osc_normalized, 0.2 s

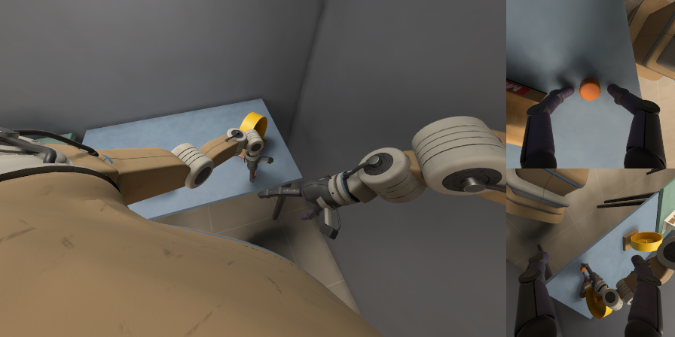R 254 30 299, -16 52 -84, -20 81 55, 126, tips 0 -74 146, 0 74 147. L 451 229 17, 0 0 -100, -92 -40 0, 51, tips 0 34 146, 0 -34 146. Base. Camera 78 33 721, 48 25 -84, 46 -89 0

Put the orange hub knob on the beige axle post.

[0.000, 0.000, 0.000, 0.000, 0.000, 0.000, -1.00, 0.000, 0.000, 0.000, 0.000, 0.000, 0.000, 0.000, 0.000, 0.000, 0.000, 0.000, 0.000, 0.26, 0.000, -0.026, 0.000, 0.000, 0.033, 0.000, 0.000, 0.000, 0.000]
